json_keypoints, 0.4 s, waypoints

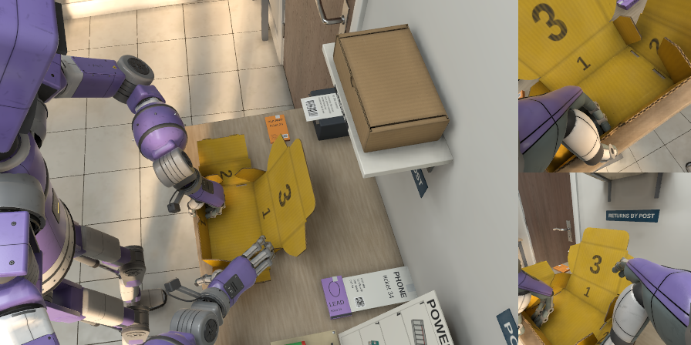R 381 -138 130, -3 60 -80, 93 32 20, 96, tips 15 -37 106, 21 129 107, 4 130 108, -13 131 104. L 327 36 19, -32 1 -95, -95 5 32, 21, tips 15 -27 125, 20 -62 123, 4 -64 123, -13 -63 122. Base. Camera 392 -522 1214, 7 47 -88, 98 -18 -2
{"right": {"points": [385.3, -209.9, 225.7, 327.5, -156.6, 118.1, 434.9, -119.4, 141.4], "thumb": [14.9, -36.7, 105.9], "index": [21.4, 129.3, 107.4], "middle": [3.7, 130.5, 108.3], "ring": [-12.7, 131.0, 104.2]}, "left": {"points": [365.0, 34.8, 132.9, 307.2, 36.8, 25.8, 346.2, 35.0, 12.7], "thumb": [15.1, -26.8, 124.7], "index": [20.4, -61.9, 123.3], "middle": [4.3, -64.0, 123.2], "ring": [-12.6, -63.0, 122.0]}, "base": [0.0, 0.0, 0.000]}

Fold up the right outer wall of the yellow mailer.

{"right": {"points": [411.0, -234.3, 207.6, 363.3, -156.0, 110.9, 478.2, -153.1, 126.0], "thumb": [14.8, -36.9, 106.1], "index": [21.4, 129.5, 107.3], "middle": [3.8, 130.7, 108.6], "ring": [-12.7, 130.4, 104.3]}, "left": {"points": [364.6, 35.1, 124.6, 302.4, 38.1, 19.6, 344.3, 36.0, 4.2], "thumb": [14.8, -28.2, 124.5], "index": [20.5, -68.4, 125.3], "middle": [4.4, -68.4, 125.2], "ring": [-12.6, -63.6, 121.9]}, "base": [-0.1, 0.2, 0.000]}
